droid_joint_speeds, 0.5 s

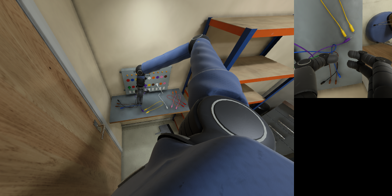R joints 94 64 -123 103 -57 0 -7, 655 -490 130, -1 11 -99, -69 72 8, 23, tips 0 -23 158, 15 22 160, -15 22 160. Torso joints 917. Base. Head -44 46. Camera 113 -66 913, 49 -48 -73, -70 -72 0

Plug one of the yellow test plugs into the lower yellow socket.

[-0.20, 0.00, -0.04, -0.16, 0.01, 0.03, -1.45, 0.85, 0.000, 0.000, 0.000, 0.000, 0.000, 0.000, 0.000, 0.000, 0.000, -0.001, 0.000, 0.000, 0.000, 0.00, 0.00]
